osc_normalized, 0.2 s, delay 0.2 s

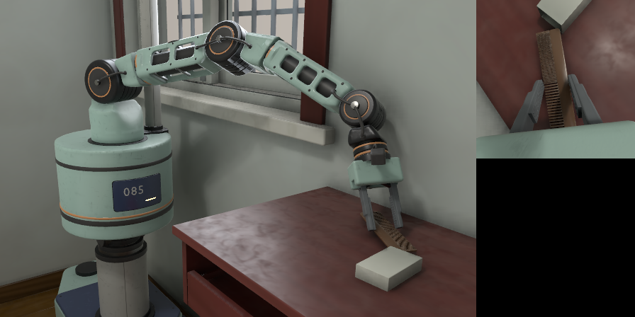R 861 168 14, 50 -24 -83, -53 -85 -8, 38. Camera 1332 -500 350, -78 57 -26, 58 81 1

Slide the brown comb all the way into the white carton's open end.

[0.023, -0.009, -0.011, -0.002, 0.000, -0.022, 0.28]
